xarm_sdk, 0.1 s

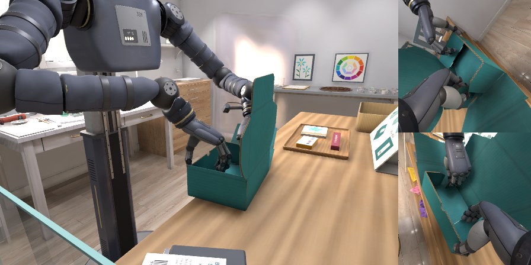R 439 -82 921, 0 -1 -100, 79 62 -1, 58, tips 13 0 123, 21 72 126, 4 73 125, -12 82 122, -27 75 109. L 492 94 890, 32 0 -95, -4 100 -1, 0, tips 18 -44 122, 21 -56 126, 4 -51 124, -12 -47 120, -28 -51 110. Base. Camera 755 -585 1195, -54 79 -29, 83 56 -2
right.set_servo_cartesian([439.2, -82.3, 921.2, -179.7, 0.6, 128.0])
right.set_gripper_position(512)
right.move_thumb(12.8, -0.4, 123.5)
right.move_index(21.1, 72.2, 125.5)
right.move_middle(3.8, 72.6, 125.0)
right.move_ring(-12.2, 81.7, 121.6)
right.move_little(-27.2, 74.8, 109.2)
left.set_servo_cartesian([492.5, 93.6, 889.6, -179.2, 18.8, -177.6])
left.set_gripper_position(0)
left.move_thumb(17.9, -43.9, 121.6)
left.move_index(20.6, -56.2, 125.7)
left.move_middle(3.7, -51.2, 123.9)
left.move_ring(-12.1, -46.7, 120.4)
left.move_little(-27.9, -50.7, 109.6)
base.move(0.0, 0.0, 0.0)

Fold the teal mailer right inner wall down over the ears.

right.set_servo_cartesian([441.8, -83.7, 909.1, -177.1, 2.1, 128.1])
right.set_gripper_position(504)
right.move_thumb(9.0, 0.5, 124.0)
right.move_index(21.2, 72.1, 125.6)
right.move_middle(3.8, 72.7, 125.0)
right.move_ring(-12.2, 80.5, 121.7)
right.move_little(-27.1, 74.8, 109.7)
left.set_servo_cartesian([490.8, 97.0, 872.6, -180.0, 17.4, -177.9])
left.move_thumb(20.6, -74.6, 102.8)
left.move_index(19.3, -33.2, 114.6)
left.move_middle(4.9, -41.5, 119.2)
left.move_ring(-11.7, -44.2, 119.2)
left.move_little(-27.8, -51.5, 109.6)
